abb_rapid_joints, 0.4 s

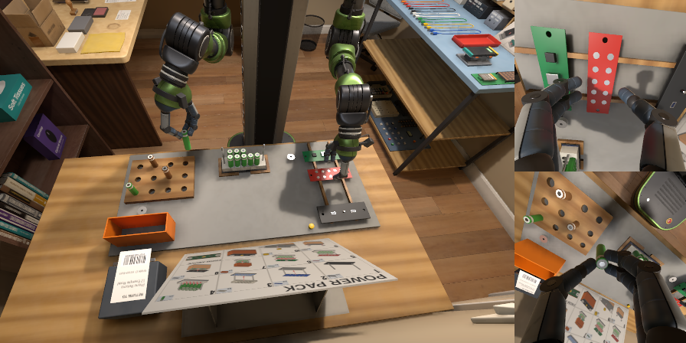R joints 11 -8 132 -24 -85 -147, 436 -333 201, 10 -2 -100, -65 76 -8, 10, tips 0 -14 145, 12 14 146, -12 13 147. L joints -15 -1 102 -10 -63 -163, 507 123 63, -2 -1 -100, 100 0 -2, 52, tips 0 35 146, 12 -34 147, -12 -34 147. Torso joints 693. Base. Camera 900 -199 688, -54 9 -84, 12 99 3
T_ROB_R: MoveAbsJ [10.8,-7.7,131.8,-23.5,-85.4,-146.7], vmax, fine, tool0;
T_ROB_R: g_MoveTo 9.6;
T_ROB_R: Set_thumb [0.0,-13.6,145.0];
T_ROB_R: Set_index [11.5,13.8,146.3];
T_ROB_R: Set_middle [-11.5,12.6,146.6];
T_ROB_L: MoveAbsJ [-15.0,-1.4,102.5,-10.1,-63.5,-163.5], vmax, fine, tool0;
T_ROB_L: g_MoveTo 52.3;
T_ROB_L: Set_thumb [0.0,35.3,145.7];
T_ROB_L: Set_index [11.5,-34.2,147.0];
T_ROB_L: Set_middle [-11.5,-34.1,147.1];
Set_torso [693.3];
Set_base [0.0,0.0,0.0];

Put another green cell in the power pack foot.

T_ROB_R: MoveAbsJ [-12.7,-13.4,135.8,-35.8,-89.9,-129.0], vmax, fine, tool0;
T_ROB_R: g_MoveTo 0.0;
T_ROB_R: Set_thumb [0.0,-9.3,142.9];
T_ROB_R: Set_index [11.5,10.6,145.5];
T_ROB_R: Set_middle [-11.5,9.0,145.1];
T_ROB_L: MoveAbsJ [-15.0,-1.4,102.4,-10.1,-63.4,-163.5], vmax, fine, tool0;
T_ROB_L: g_MoveTo 51.8;
T_ROB_L: Set_thumb [0.0,35.8,145.7];
T_ROB_L: Set_index [11.5,-34.7,147.1];
T_ROB_L: Set_middle [-11.5,-34.6,147.1];
Set_base [0.2,-0.2,0.0];
